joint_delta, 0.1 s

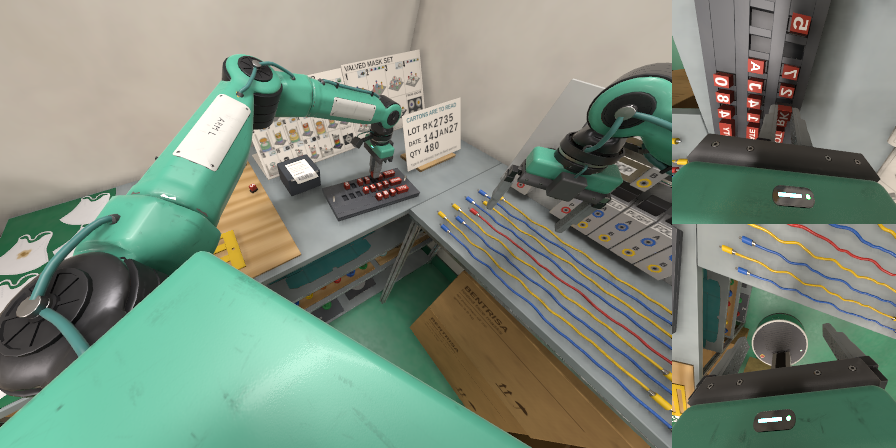R joints 98 37 -84 104 -82 99 -112, 560 -142 232, 0 0 -100, 0 -100 0, 110. L joints 100 25 -122 63 112 -71 173, 748 236 59, -1 0 -100, 62 78 0, 19. Torso joints 627. Base. Head 29 51. Camera 123 38 562, 55 31 -78, 49 -87 0

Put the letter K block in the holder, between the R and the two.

L496500500501497504502481 B500500500
